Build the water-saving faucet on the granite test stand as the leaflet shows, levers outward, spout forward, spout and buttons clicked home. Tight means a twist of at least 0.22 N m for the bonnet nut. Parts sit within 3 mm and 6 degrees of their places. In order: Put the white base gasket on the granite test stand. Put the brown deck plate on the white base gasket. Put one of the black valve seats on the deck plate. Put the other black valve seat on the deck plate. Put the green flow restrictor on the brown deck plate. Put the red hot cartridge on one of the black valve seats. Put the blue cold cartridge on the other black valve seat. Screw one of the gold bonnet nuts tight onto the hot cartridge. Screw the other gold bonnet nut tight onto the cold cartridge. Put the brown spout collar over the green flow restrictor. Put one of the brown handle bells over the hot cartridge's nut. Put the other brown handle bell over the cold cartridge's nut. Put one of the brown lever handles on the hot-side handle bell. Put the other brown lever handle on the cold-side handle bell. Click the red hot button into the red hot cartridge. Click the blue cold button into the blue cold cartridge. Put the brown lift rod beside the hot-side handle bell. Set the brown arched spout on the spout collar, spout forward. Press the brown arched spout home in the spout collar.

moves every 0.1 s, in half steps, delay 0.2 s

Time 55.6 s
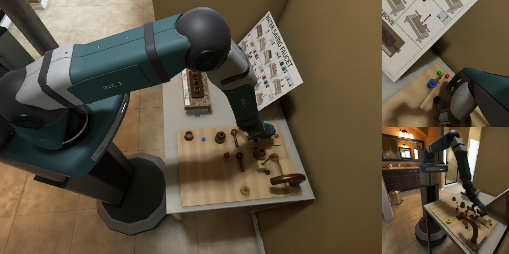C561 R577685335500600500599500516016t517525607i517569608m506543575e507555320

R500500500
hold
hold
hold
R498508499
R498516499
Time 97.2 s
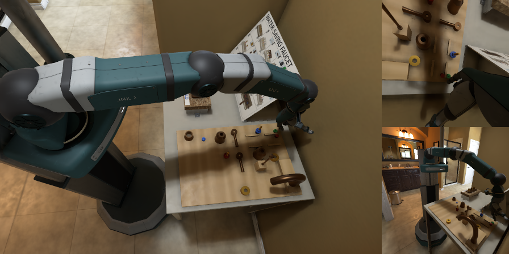C561 R610669338570565471452573548072t516488623i515606623m506544574e509579325

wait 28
R500474500t499508501i500485502
R500442500t499512501i500481497
R500410500t500512501i500484495
R498394499t500510498i501486483
R498382499500502500500t500511492i501489486
R498382499t500513484i501490490
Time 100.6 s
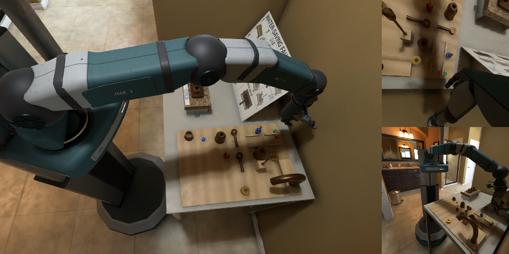C561 R610656338570565471452574548050t515500624i515585620m506544574e508570325

R498382499502504501500t500510485i501491498
R496384500502508501500t501511489i501495499
R491398501504516500500t501511496i500495500
R484420502507522499500t500505499i500498499
R480458502510530498500t500504498i501491497m500500498
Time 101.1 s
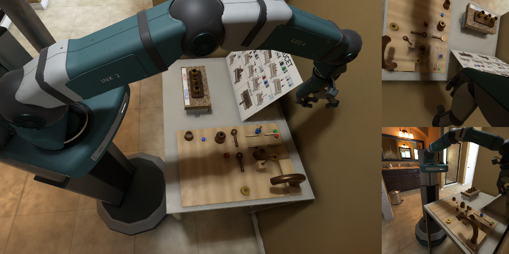C561 R609626338569565469454573551024t516518607i517570608m506544574e504550324

R475490503512536496500t500501499i500499500m499500500
R475508503514538497500t501502500m500500501
R474510504514538497500t501504500i500498500m500500499
R474510504514538497500t501510497i502491496m500500497
R474508504516538498500t500501500i500502500m500500501
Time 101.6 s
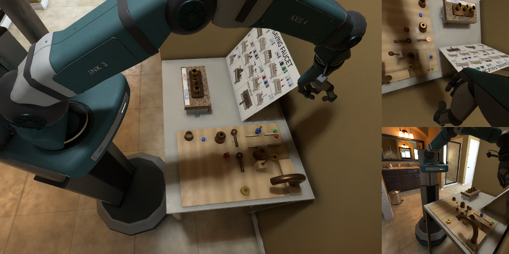C561 R603619338560567457473568569016t517524606i517567607m506543574e499539324

R474508504516538498500i499505502m500500502
R476508505516536498500
R478508506516536498500
R479508504516536498500
R481508505516536498500
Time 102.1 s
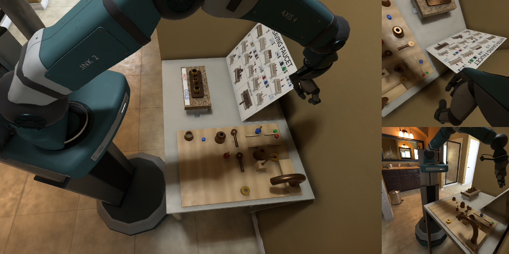C561 R595622339544573449503556583014t517526606i517568608m506543574e495532324

R483508504518536499500
R487508505518536499500
R490508504519536497500
R491508505519536497500
R491508505518536499500
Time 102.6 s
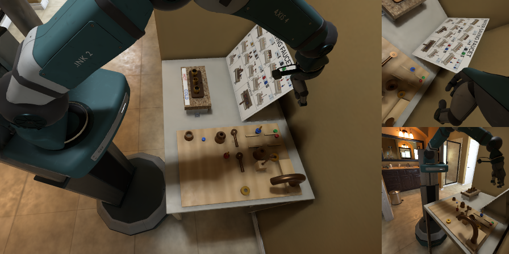C561 R591624340530580448529544585015t517526606i517568608m506543574e493529324

R494508504518536499500
R498508506518536499500
R500508504520534500500
R500508504520534498500
R502510505520534498500
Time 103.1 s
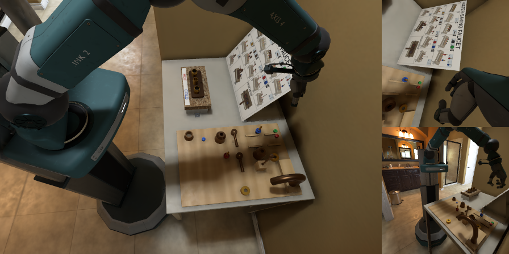C561 R589627341515588455556530577015t517526606i517568608m506543574e492528323

R504508506520534498500
R508508506520534498500
R509508504522534498500
R511508505522534498500
R513508505522534500500
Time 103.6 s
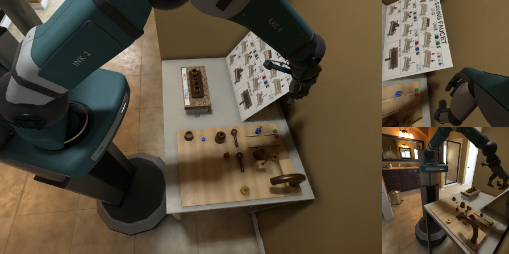C561 R590629343505595469578516560015t517526606i517568608m506543574e493529323

R515508506522534498500
R515508506522534498500
R513510505522534498500
R515510506522532498500
R515510506522532498500
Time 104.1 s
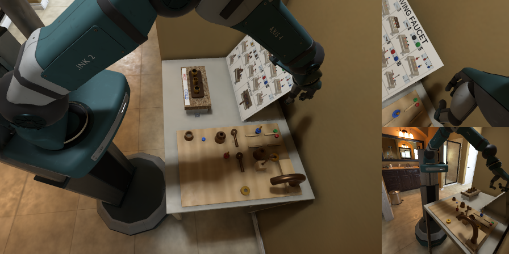C561 R593632345498599488593506535015t517526606i517568608m506543574e495531322

R513510505522532498500
R513522505524532499500
R511538505522530498500
R509570504516522498500
R506600502512514498500
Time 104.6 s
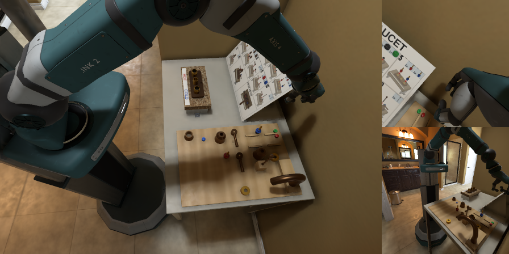C561 R597636347498600509600501507015t517526606i517568608m506543574e497534322

R504616502
R502618501503504499500
R500618500503502499500
R498616499
R498608499
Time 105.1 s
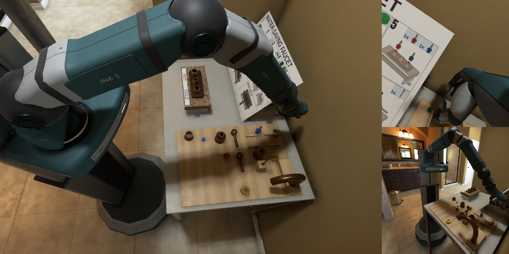C561 R598662348500599517600500498015t517526606i517568608m506543574e504550323

R500594500501500498500
R500570500
R501546498
R501522498
hold
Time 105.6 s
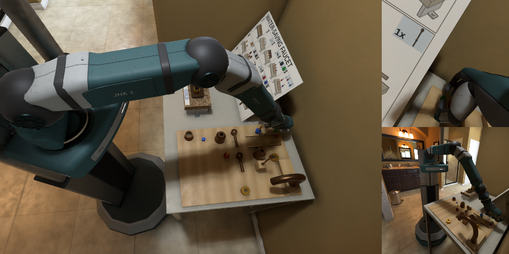C561 R598686349501599517600500497015t517526606i517568608m506543574e509570324

hold
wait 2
R509504493500502500500
R518510488
R515518489500502500500
R508518492
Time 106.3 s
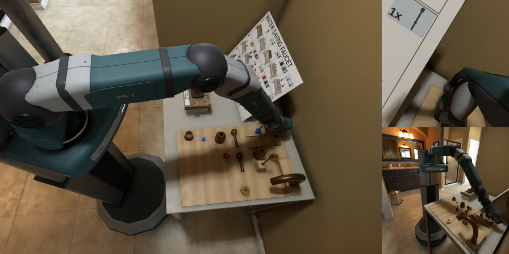C561 R599688348501598517600500497015t517526606i517568608m506543574e509574324

R502512496
hold
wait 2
Rt501505500i501495500
hold
Ri501495500
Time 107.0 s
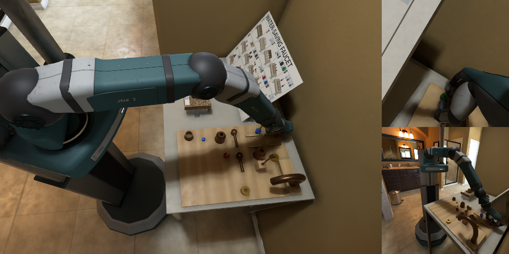C561 R601691347501599517600500496015t517526606i517568608m506543574e509579323

Rt500502500i500495500
Ri500495500
Rt500501500i501495500
Rt500503500i501495500
Rt500500499i500499499
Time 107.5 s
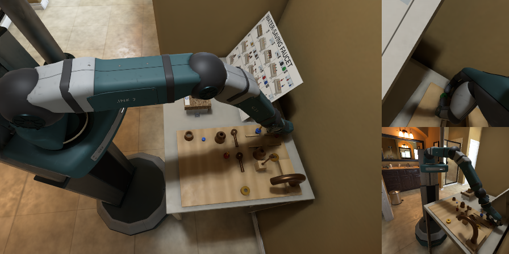C561 R601691347501599517600500496006t518531606i518560608m506543574e509579323

R498502499t500502499i500498498m500500498
Rt500503498i500497497m500500497
R500488500t500504499m500500497
R500466500t500502499m500500497
R500442500t500501499i500497499m500500497
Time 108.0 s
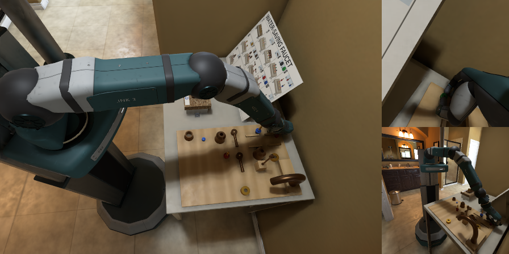C561 R601691347501599517600500496004t518532606i518559608m506544572e509579323

R496426500m500500497
R490416502
R485414505
R477414508499498502500
R466414510i501496499
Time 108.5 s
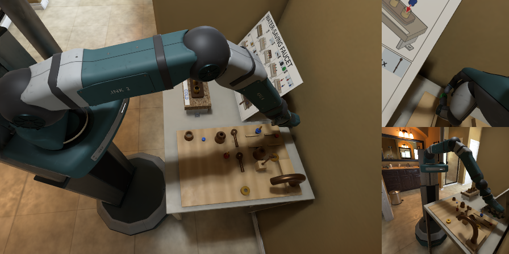C561 R600674347502598517600499496004t518532607i518559608m506544568e508564323

R451420514499496502500t500502499m500500499
R435430521499494502500i501496498
R420448525499492502500t500503498m500501498
R406468528499492502500m500501498
R398486531500490500500
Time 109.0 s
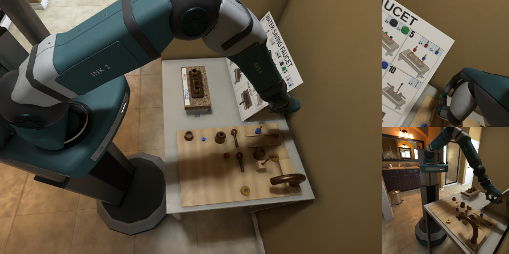C561 R588654350501598517600499500004t518532607i519559608m506544567e500541324

R395500534500490500500m500500499
R393510538499488502500
R395514543499486502500
R398516548499484502500
R402516554501484503500
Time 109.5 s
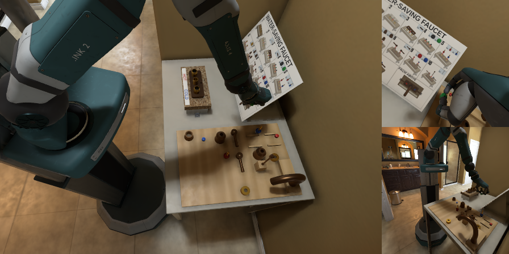C561 R561652358499599517600499509004t518533607i518559608m506544565e490527328

R405516562501482503500
R407518567499480502500
R410518571500478500500
R415516575500476500500
R417516580500476500500
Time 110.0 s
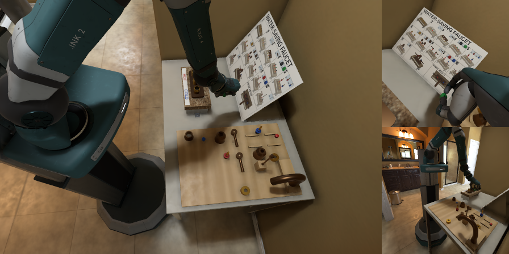C561 R537657372496599517597500525004t518533607i518559608m506544565e484524336

R420518584501476503500
R426518580501476503500
R437514573500478500500
R451510562500482500500
R464508546502488501500
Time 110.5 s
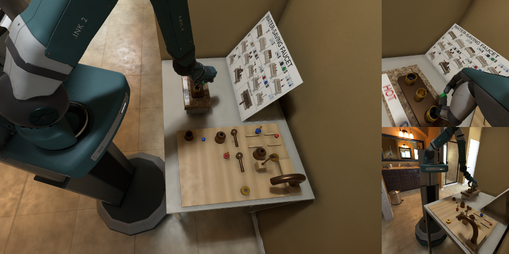C561 R517661391492599515589500545004t518533607i518559608m506544565e478525349

R478506528502494501500t500502498
R488502512t500501499i500497499
Rm500500501
Ri500497498m500500502
hold
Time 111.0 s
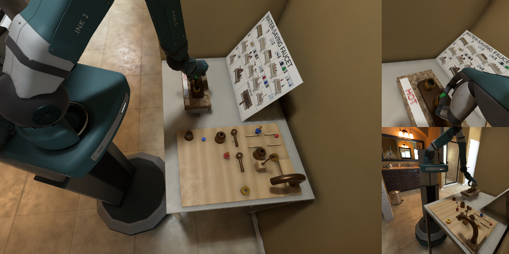C561 R511663399491598515586500552004t518533607i518559609m506544565e474527355

hold
hold
hold
R500504500
R503510499
R503512499
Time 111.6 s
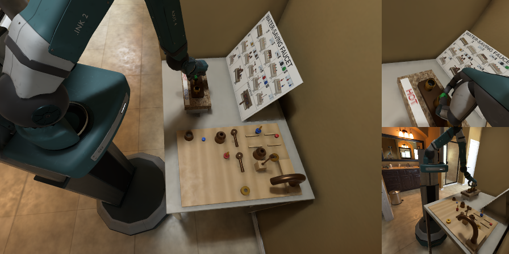C561 R511663399491598515586500552004t518532607i518559608m506544567e474527355

R501512498
hold
R500502500
hold
hold
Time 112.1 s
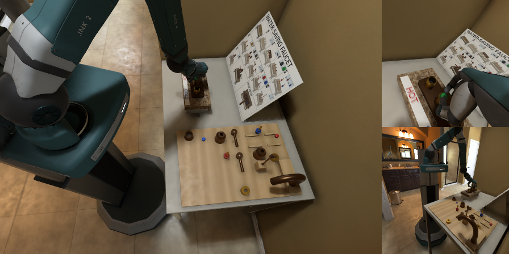C561 R511665399491598515586500552004t518532607i518559608m506544567e475529356

Ri500497499m500500501
Rt500500499i500499500
Rt500499500i500501500m500500499
Rt500496501i500503499m500500499
Rt500494502i500506500
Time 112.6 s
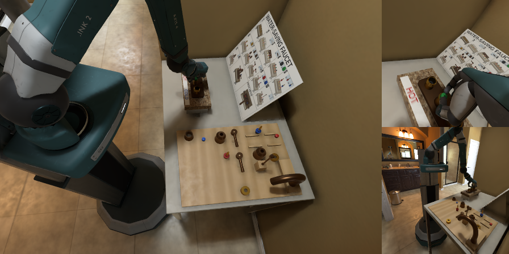C561 R511665399491598515586500552004t518532606i518560608m506544568e475529356

Rt500496500i499506500m500499503
Rm500499505
Rm500500506
Rm500500504
R500494500t499500500m500500503
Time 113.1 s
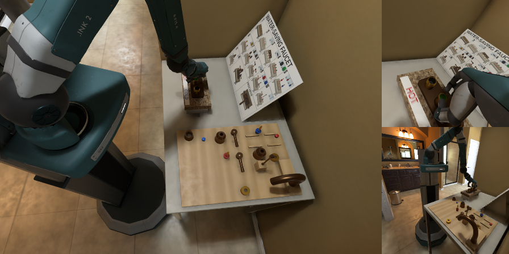C561 R511665399491598515586500552012t518527607i517566608m506543569e475529356

R500490500
R500490500
hold
hold
hold
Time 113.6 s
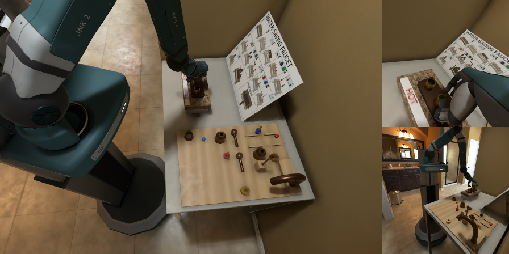C561 R511664399491598515586500552013t517527607i517566608m506543574e475528356

Rt500499501i500501502m500500501
Rt501494509i499509511m499501510
Rt502480517i502524517m498514535
Rt501471516i502533513m499537547
Rt499471508i505526505m501558538
Rt498480501i506511500m502544517
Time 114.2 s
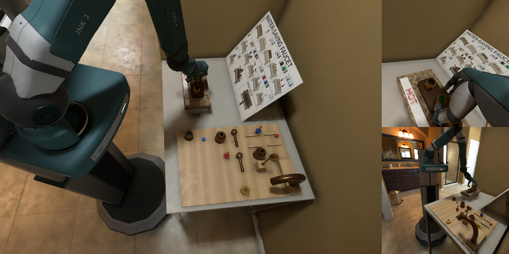C561 R511664399491598515586500552036t519515620i517584624m505548599e475528355

Rt497490498i505505499m501527502
Rt498495499m500512499
Rm500507499
hold
hold
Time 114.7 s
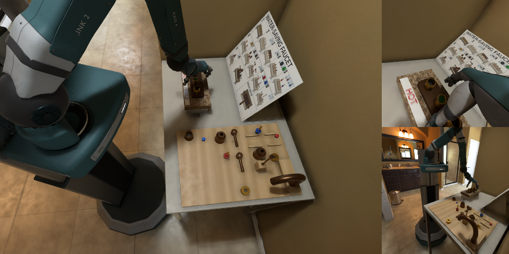C561 R511664399491598515586500552096t516488623i524604625m506604626e475528356

R504482484498502499500t500510501i500489500m500489500
R513466464498504499500t500516501i500488500m500488500
R524468432496510498500t500515501i500489500m500488500
R535484406494514498500t500512500i500489500m500488500
R540502393494518498500t499513500i500487500m500488500
